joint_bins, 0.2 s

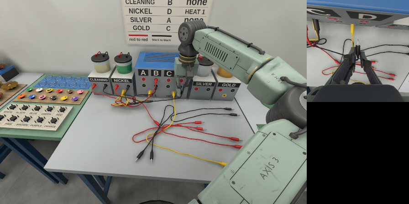R joints 57 109 -83 89 109 -96 31, 756 -88 918, 2 1 -100, 7 -100 -1, 11. Torso joints 564. Base. Camera 240 5 1301, 75 5 -66, 6 -100 0

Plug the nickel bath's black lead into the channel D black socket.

122 125 120 118 123 133 131 0 127 128 128 128
